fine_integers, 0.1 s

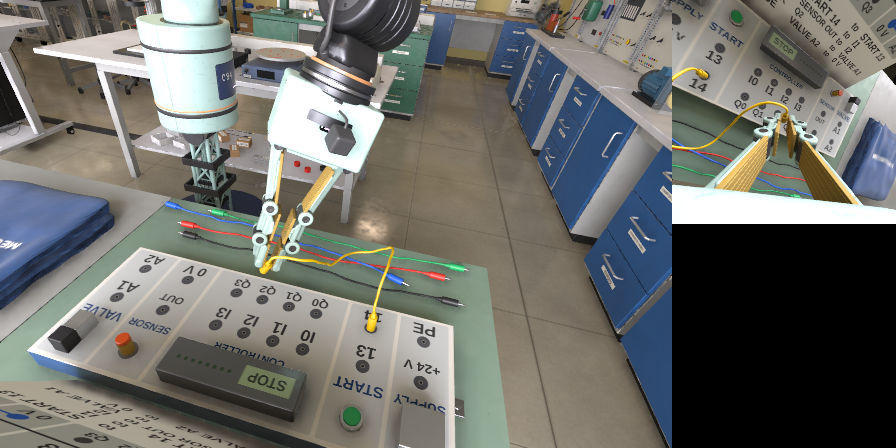R 646 -815 931, -26 -26 -93, -88 -33 34, 11. Camera 808 -1166 1279, -15 78 -61, 97 25 8
64608,-81517,93072,22941,-15464,-1033,1140

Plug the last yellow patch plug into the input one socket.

66076,-82513,92772,21745,-16691,600,584
